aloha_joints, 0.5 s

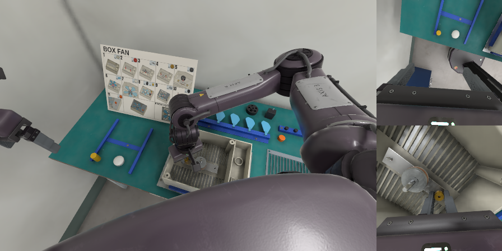R joints 78 31 -104 115 -76 -18 165, 340 -86 41, 0 0 -100, -14 99 0, 21. L joints 150 58 -136 121 -82 28 -62, 399 287 298, 0 -1 -100, -42 -91 0, 110. Torso joints 755. Base. Camera 120 -21 652, 51 -17 -85, -32 -95 0
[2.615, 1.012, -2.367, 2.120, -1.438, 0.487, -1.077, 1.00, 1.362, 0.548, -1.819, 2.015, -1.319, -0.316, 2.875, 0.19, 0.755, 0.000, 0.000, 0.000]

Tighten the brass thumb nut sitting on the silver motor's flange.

[2.615, 1.011, -2.367, 2.119, -1.438, 0.487, -1.077, 1.00, 1.374, 0.544, -1.833, 2.014, -1.309, -0.310, 2.909, 0.32, 0.755, 0.000, 0.000, 0.000]
